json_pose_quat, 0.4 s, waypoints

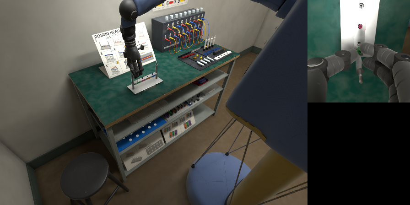R 686 290 919, -5 -4 -100, -100 1 5, 4, tips 0 -12 175, 15 11 175, -15 19 178. Base. Camera -53 722 1474, 58 -45 -68, -62 -79 -1
{"arm": {"position": [0.686, 0.290, 0.919], "rotation": [0.032, 0.703, -0.710, -0.006], "gripper": 0.004, "thumb": [0.000, -0.012, 0.175], "index": [0.015, 0.011, 0.175], "middle": [-0.015, 0.019, 0.178]}, "base": [0.000, 0.000, 0.000]}

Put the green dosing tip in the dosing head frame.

{"arm": {"position": [0.685, 0.291, 0.914], "rotation": [0.005, 0.704, -0.710, -0.002], "gripper": 0.001, "thumb": [0.000, -0.011, 0.174], "index": [0.015, 0.008, 0.173]}}
